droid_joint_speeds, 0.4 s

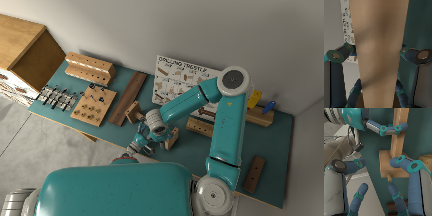R joints 101 44 -101 133 -92 63 10, 283 -117 182, -1 0 -100, 11 -99 0, 56, tips 0 -34 123, 35 0 123, 0 35 123, -34 0 123. L joints 0 6 -51 92 -95 -12 143, 390 -65 74, 78 -63 -1, -44 -54 -72, 79, tips 0 48 123, 45 0 122, 0 -45 122, -48 0 122. Torso joints 570. Base. Camera 28 -166 1025, 44 4 -90, -4 -100 -7

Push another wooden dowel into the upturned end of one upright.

[-0.01, -0.03, 0.00, -0.02, -0.01, 0.00, 0.01, 0.56, 0.000, 0.000, 0.000, 0.000, 0.000, 0.000, 0.000, 0.000, 0.000, 0.000, 0.000, 0.000, 0.00, 0.00, 0.00, 0.00, 0.00, 0.00, 0.00, 0.49, 0.000, 0.000, 0.000, 0.000, 0.000, 0.000, 0.000, 0.000, 0.000, 0.000, 0.000, 0.000, 0.000, 0.000, 0.000, 0.000]
